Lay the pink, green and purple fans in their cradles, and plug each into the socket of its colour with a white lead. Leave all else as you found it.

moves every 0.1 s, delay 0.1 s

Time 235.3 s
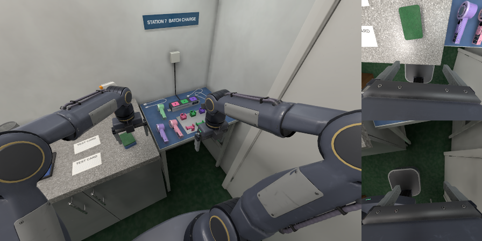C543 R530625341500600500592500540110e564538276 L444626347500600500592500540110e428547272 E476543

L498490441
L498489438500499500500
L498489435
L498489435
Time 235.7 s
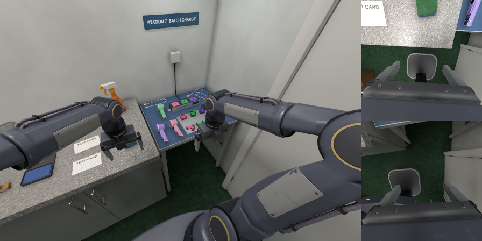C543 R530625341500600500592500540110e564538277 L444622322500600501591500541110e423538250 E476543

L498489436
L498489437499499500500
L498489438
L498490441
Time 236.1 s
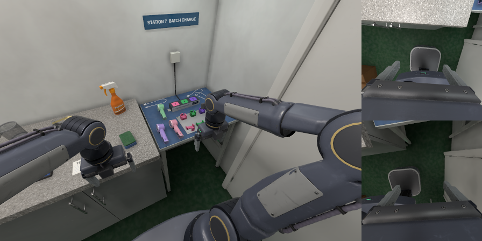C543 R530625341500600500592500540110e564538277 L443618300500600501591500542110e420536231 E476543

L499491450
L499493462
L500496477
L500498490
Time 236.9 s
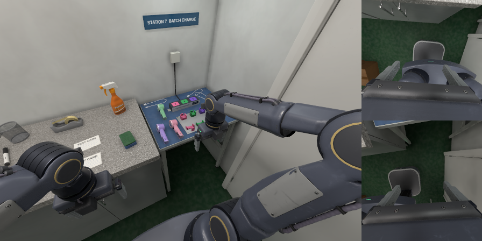C543 R530625341500600500592500540110e564538277 L442615280500600500591500542110e416540208 E476543

R500490499e500491500 L500490499e500491500
R500481499e500482500 L500481499e500482500
R500475499e500477499 L500475500e500477500
R500473499e501478498 L500473499e500478499
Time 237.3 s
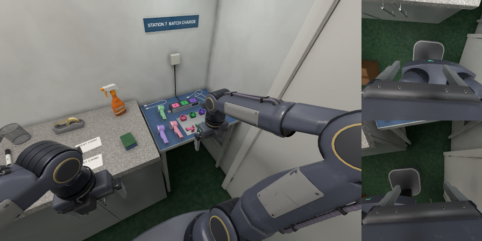C543 R530624341500600500591500540110e564538277 L442614280500600500591500542110e416540208 E476543

R500476499e501479499 L500476499e500479499
R500480499e500479501 L500480499e500479500
R500488499e499481503 L500488500e500480502
hold
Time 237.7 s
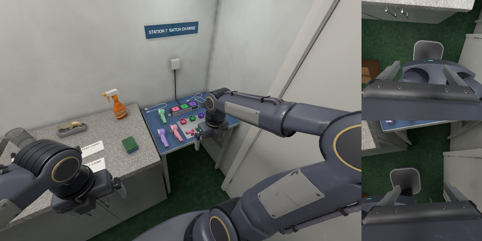C543 R530624341500600500591500540110e564539277 L442613280500600500591500542110e416541208 E476543

hold
hold
hold
hold
B501498502
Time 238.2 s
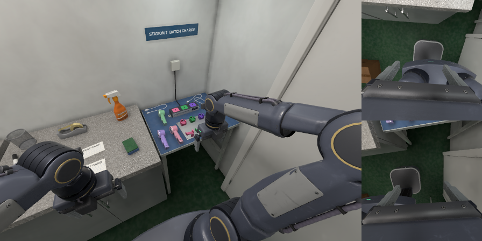C543 R530625341500600500592500540110e564538277 L442615280500600500591500542110e416540208 E476543

B503492507
B507483515
R502500501 B511473523
B515464530
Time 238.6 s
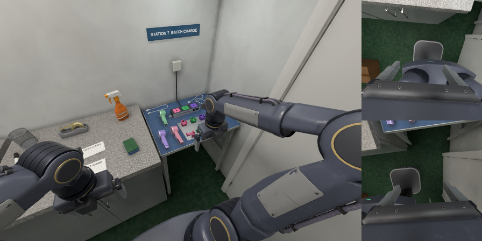C543 R530625341500600500592500540110e565538278 L443615281500600500591500542110e417540209 E476543

B518456537
B522450544
B524446548
B527440552
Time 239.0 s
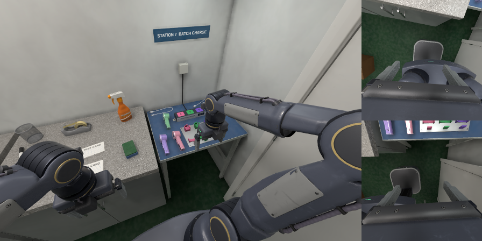C543 R530625341500600500592500540110e566538281 L442615280500600500591500542110e419540210 E476543

B529436555
B530435557
B529435557
B528436556
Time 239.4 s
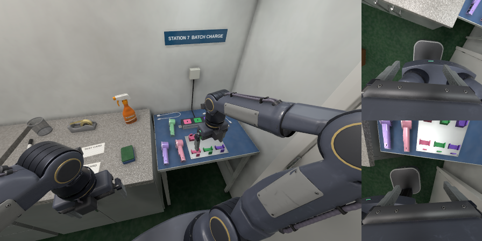C543 R530625341500600500592500540110e565538281 L442615280500600500591500542110e419540209 E476543

B528436555
B526442551
B524446547
B521452542
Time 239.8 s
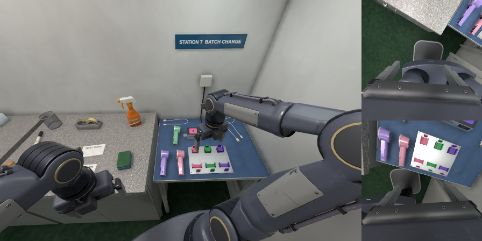C543 R530625341500600500592500540110e564538277 L442615280500600500591500542110e416540208 E476543

B518458536
B514467529
B510476521
B506486513
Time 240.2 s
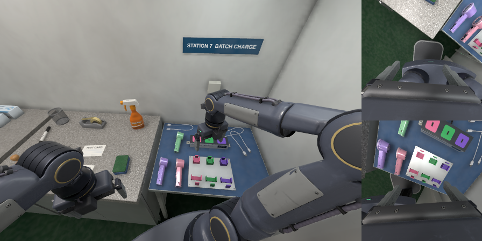C543 R529625341500600500592500540110e564538278 L442615280500600500591500542110e416540208 E476543

hold
hold
hold
hold
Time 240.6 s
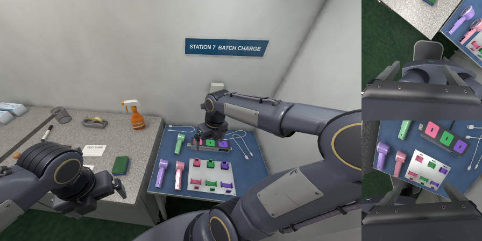C543 R530625341500600500591500540110e564538277 L442615280500600500591500542110e416540208 E476543

hold
E497502
E479514
E451533
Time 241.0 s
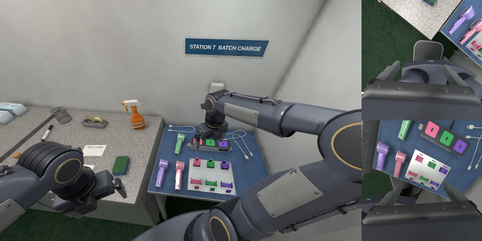C543 R530625341500600500591500540110e564538277 L442615280500600500591500542110e416540208 E476543

E426549
E419555
E436543
hold
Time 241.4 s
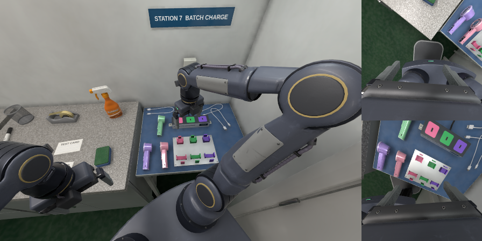C553 R502622347500600500579500561110e551535293 L432611267500600500578500562110e423537191 E463553

hold
hold
hold
hold
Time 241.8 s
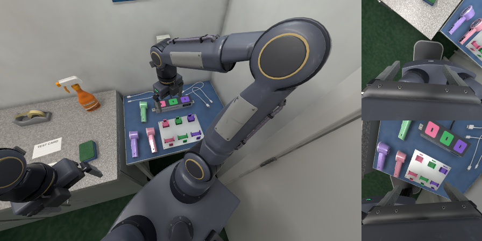C558 R487620348500600500571500571110e542533301 L427610259500600500569500572110e429535183 E455558

hold
R499501499500500500460
R495508495500502501460
R489518491501504501460
R483529487501508502500
R478536484501511504462
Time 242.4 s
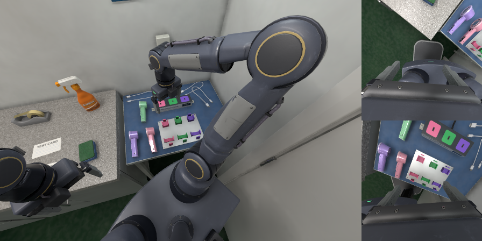C558 R484624346499600500572500569102e541533302 L427610259500600500569500572110e429535183 E455558

R475542482501515505500
R474543481501516506500
R473545480501517506500
R473544480501517506500
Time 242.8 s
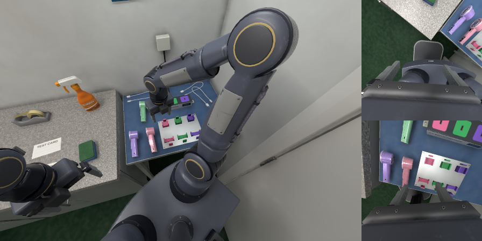C558 R474640340494600502584504554064e532533310 L427610259500600500569500572110e429535183 E455558

R475540482500515505500
R478536484500512505500
R482529487500509504500
R488520490500505502500
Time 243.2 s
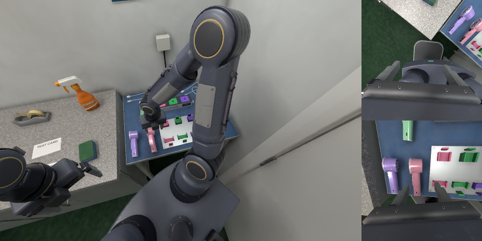C558 R464658332488599505593510535064e516536319 L427610259500600500569500572110e429535183 E455558

R494510495500502501500
R499503498
hold
hold
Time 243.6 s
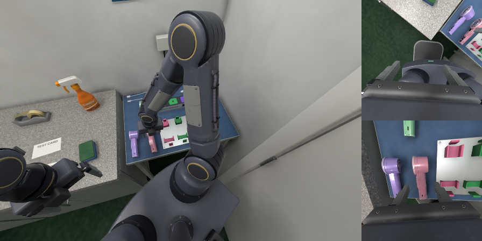C558 R460663330486599505595512530064e507537321 L427610259500600500569500572110e430535183 E455558

hold
hold
hold
R501499499
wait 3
R498503508
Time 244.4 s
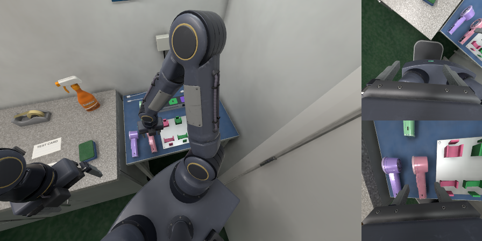C558 R461663330486599505594512530064e508537321 L427610259500600500569500572110e429535183 E455558

R494508516
R491514523
R490519524501500500500
R492524519
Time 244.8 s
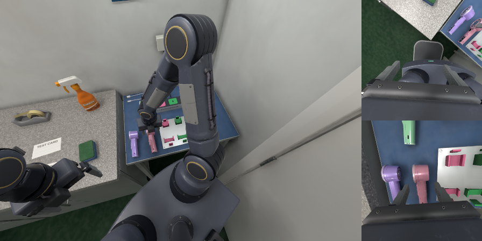C558 R458667337486599505595512530064e504540325 L427610259500600500569500572110e429535183 E455558

R493527513
R496524506
R497519502
R499510500
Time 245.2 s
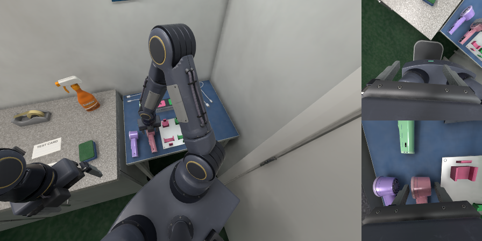C558 R455679342486599506595512530064e492548331 L428610259500600500569500572110e430535183 E455558

hold
hold
R501499499500500500460
R501500499500500500460
R501500499500501500460
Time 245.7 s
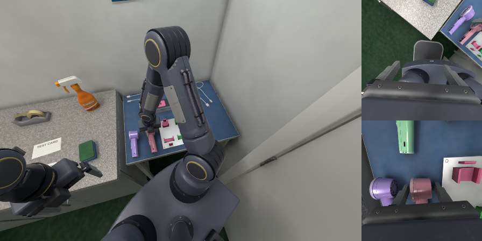C558 R455680342486599506595512530064e491549332 L428610259500600500569500572110e430535183 E455558

R500499499500500500460
R500499499500500500460
R501499500500500500490
R501499500500500500490
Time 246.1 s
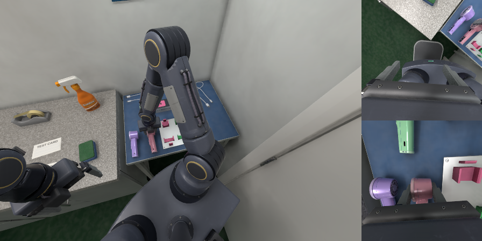C558 R455680342486599506595512530045e491549331 L428610259500600500569500572110e430535183 E455558

R501499499500500500490
R500499499
hold
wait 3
R501486499
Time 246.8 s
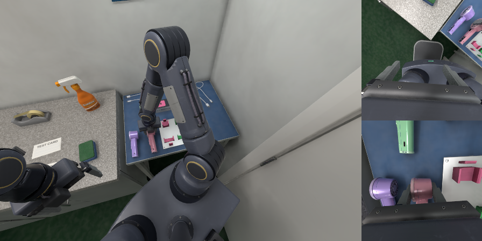C558 R455680342486599506595512530045e491549331 L428610259500600500569500572110e430535183 E455558

R502474499500498500500
R504472498501488499500
R505478498503476498500
R504484497504468497500
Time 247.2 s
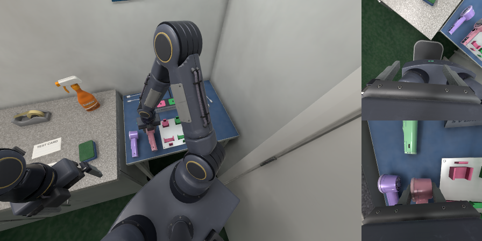C558 R455672341486599506593511536045e499545330 L428610259500600500569500572110e429535183 E455558

R504489495504464496500
R504493494503463496500
R505494494503463497500
R506494493503463497500
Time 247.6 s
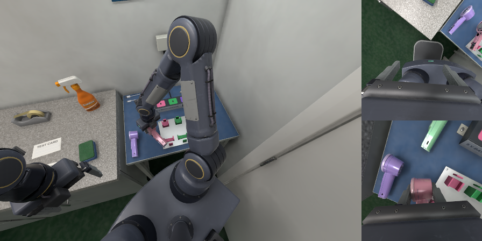C558 R457667340488599505565504576045e506544331 L427610259500600500569500572110e429535183 E455558

R507495492503463497500
R507496492503463497500
R508497492503463497500e511503505
R510497492503462497500
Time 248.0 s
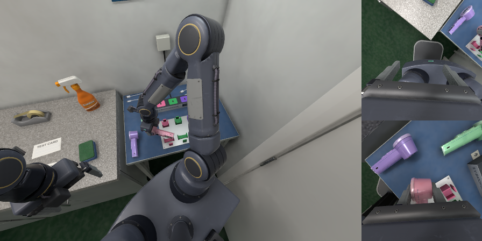C558 R459666337490599503517498599045e511544332 L428610259500600500569500572110e429535183 E455558

R511498492502462497500
R512498492502463497500
R512498492502463497500
R513497492502463497500
